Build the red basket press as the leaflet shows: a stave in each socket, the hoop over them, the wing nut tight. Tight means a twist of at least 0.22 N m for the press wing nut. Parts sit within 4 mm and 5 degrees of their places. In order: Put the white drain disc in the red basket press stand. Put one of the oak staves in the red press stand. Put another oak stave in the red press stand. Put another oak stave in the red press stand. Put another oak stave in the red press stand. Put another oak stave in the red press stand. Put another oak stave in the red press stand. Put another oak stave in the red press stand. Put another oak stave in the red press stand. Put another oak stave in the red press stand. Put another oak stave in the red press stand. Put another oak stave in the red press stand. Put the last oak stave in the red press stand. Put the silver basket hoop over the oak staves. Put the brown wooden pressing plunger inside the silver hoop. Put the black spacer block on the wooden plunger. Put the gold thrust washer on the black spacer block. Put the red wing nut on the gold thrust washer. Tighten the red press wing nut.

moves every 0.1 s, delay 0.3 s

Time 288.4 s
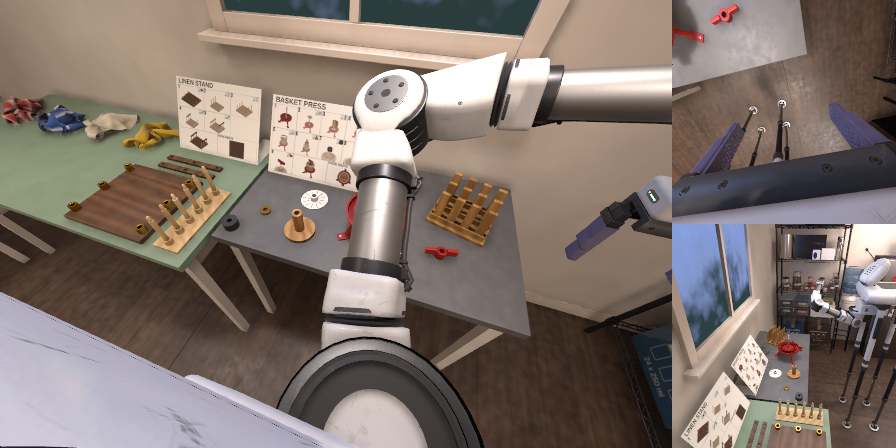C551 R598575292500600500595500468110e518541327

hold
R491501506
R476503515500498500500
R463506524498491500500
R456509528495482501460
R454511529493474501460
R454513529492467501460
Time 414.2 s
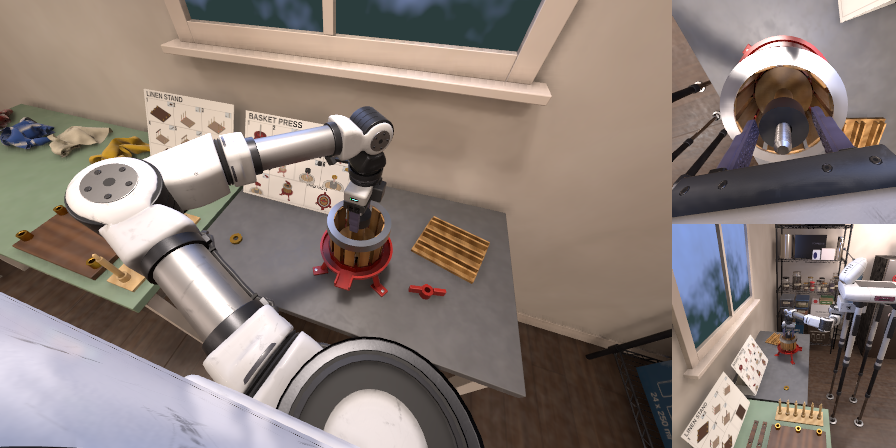C551 R513615348500600500540500592068e437554299

R467489508
R455504512
R450513513
R449520513
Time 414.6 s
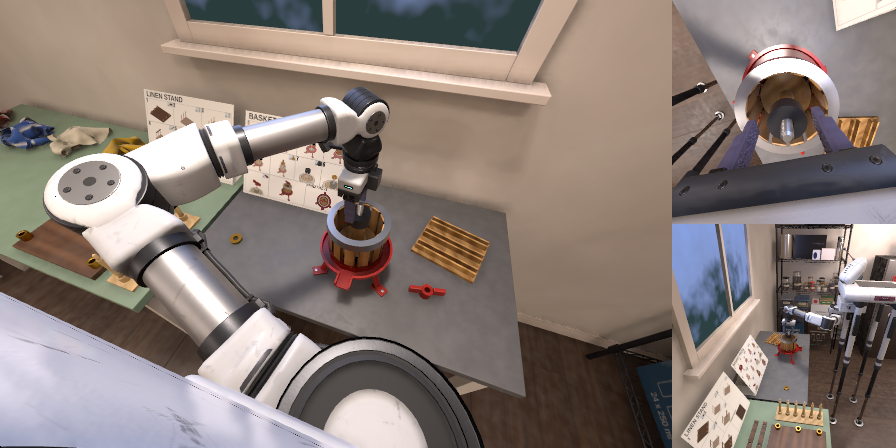C551 R508607349500600500540500592068e436551297

R450523512
R451524512
R452525512
R453526512
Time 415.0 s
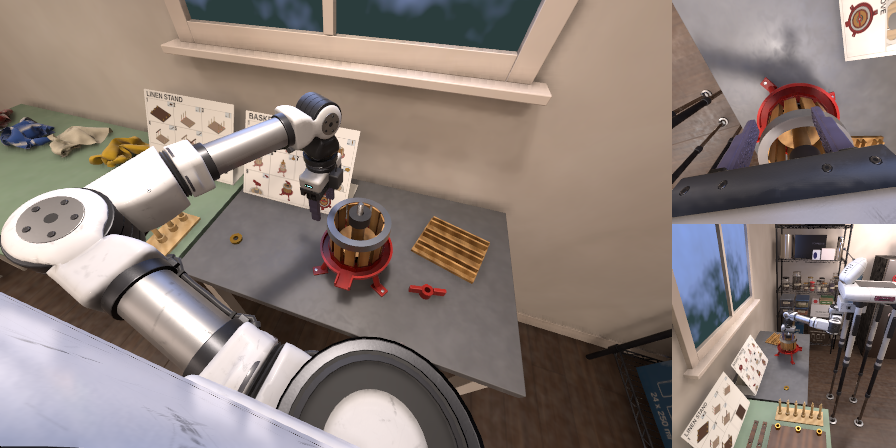C551 R488613354500600500540500592068e429556288

R453527512
R453528512
R453528512
R454529512
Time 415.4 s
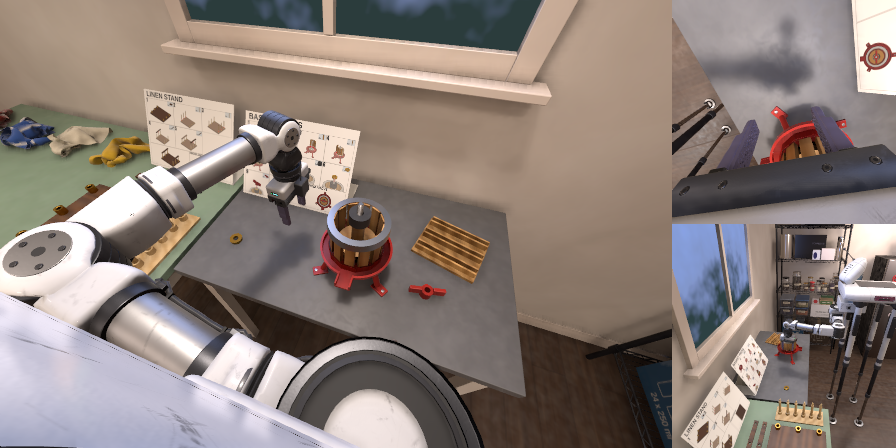C551 R468624359500600500540500592068e424562281

R454530512
R455530512
R455530511
R456531511
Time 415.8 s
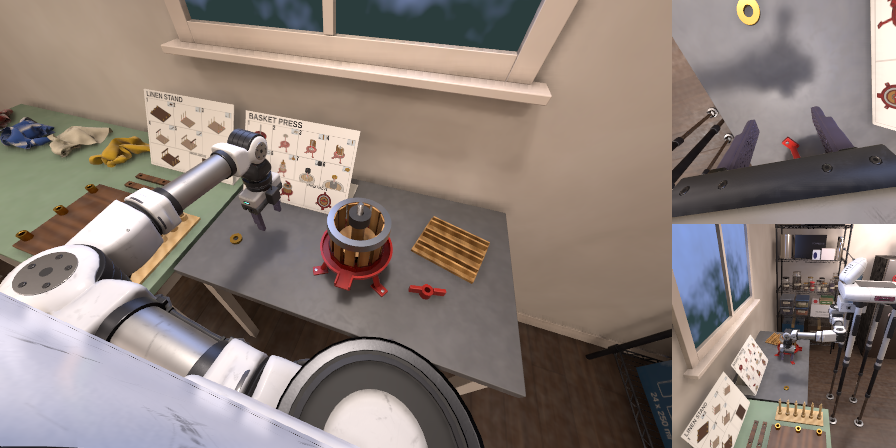C551 R449635364500600500540500592068e422569278

R456532512
R457534512
R459534511
R468530508
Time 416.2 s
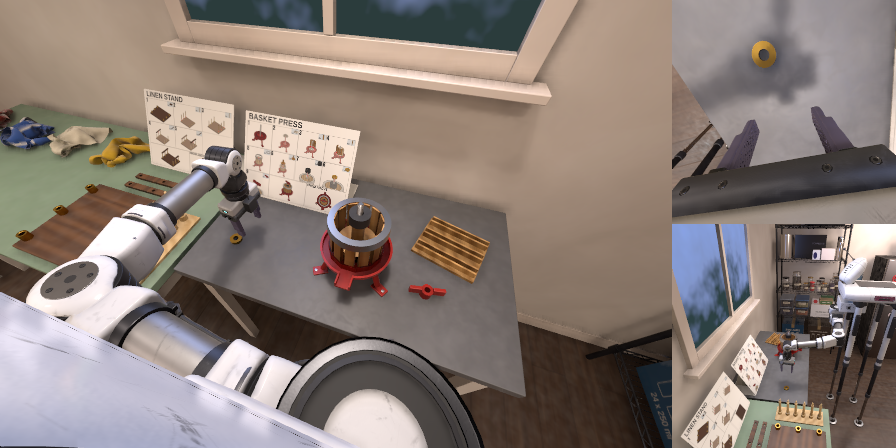C551 R428650369501600499540500592068e422578279

R477523506
R489513504
R496505502
hold
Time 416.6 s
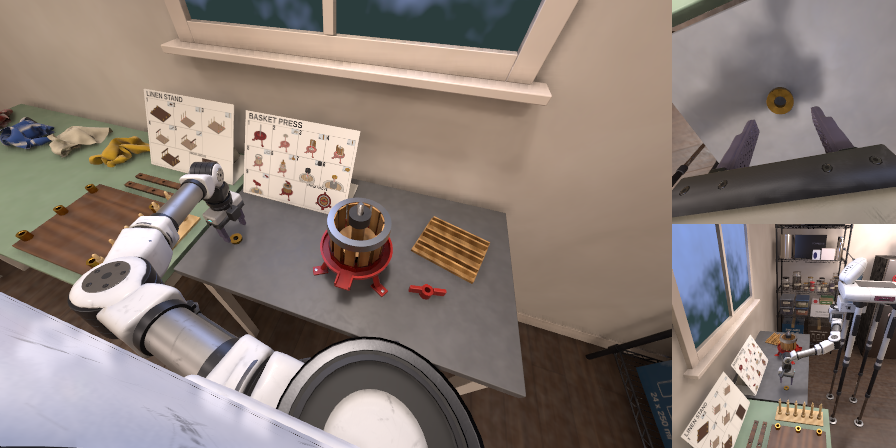C551 R416661371501600499540500592068e424584283

hold
R501508500
R501515499
R501518499
R500515499
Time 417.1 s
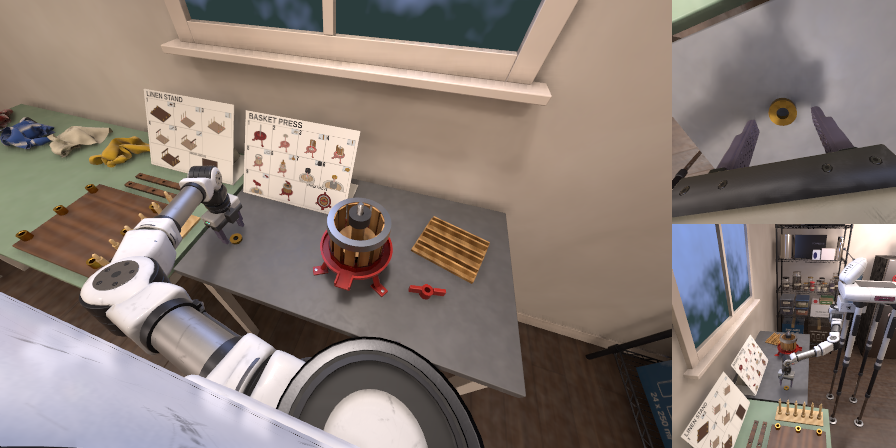C551 R414663372500600500540500592068e425586284

R500509500
hold
hold
R500500500500500500460
